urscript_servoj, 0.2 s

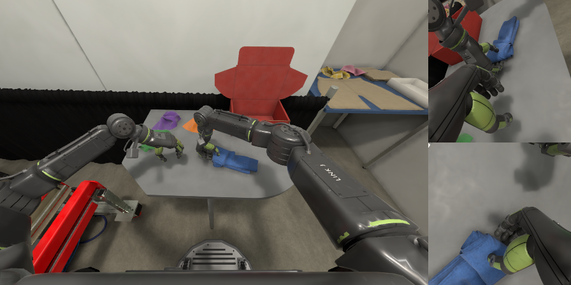R joints 76 -1 -90 54 79 -82 -29, 512 3 809, -6 -60 -80, 8 79 -60, 33, tips 15 23 124, 21 70 126, 4 70 126, -13 71 122, -28 73 110. L joints 51 54 -53 106 86 -66 -27, 453 177 878, 0 0 -100, -37 93 0, 41, tips 15 -19 124, 21 -75 125, 4 -75 125, -13 -75 122, -28 -77 109. Torso joints 393. Base. Head 0 48. Camera 102 2 1360, 67 0 -74, 0 -100 0
servoj([1.3306, -0.0162, -1.5771, 0.9381, 1.3751, -1.4260, -0.5017]) # right
rq_move(169) # right
set_thumb([0.015, 0.023, 0.124]) # right
set_index([0.021, 0.070, 0.126]) # right
set_middle([0.004, 0.070, 0.126]) # right
set_ring([-0.013, 0.071, 0.122]) # right
set_little([-0.028, 0.073, 0.110]) # right
servoj([0.8847, 0.9367, -0.9200, 1.8577, 1.4977, -1.1512, -0.4679]) # left
rq_move(147) # left
set_thumb([0.015, -0.019, 0.124]) # left
set_index([0.021, -0.075, 0.125]) # left
set_middle([0.004, -0.075, 0.125]) # left
set_ring([-0.013, -0.075, 0.122]) # left
set_little([-0.028, -0.077, 0.109]) # left
set_torso([0.393])
set_base([0.000, 0.000, 0.0000])
set_head([-0.0014, 0.8366])

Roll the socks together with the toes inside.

servoj([1.3285, -0.0109, -1.5781, 0.9466, 1.3734, -1.4245, -0.4982]) # right
set_index([0.021, 0.071, 0.126]) # right
set_middle([0.004, 0.071, 0.126]) # right
set_ring([-0.013, 0.072, 0.122]) # right
set_little([-0.028, 0.073, 0.109]) # right
rq_move(146) # left
set_little([-0.027, -0.077, 0.109]) # left
set_base([0.000, 0.000, 0.0001])
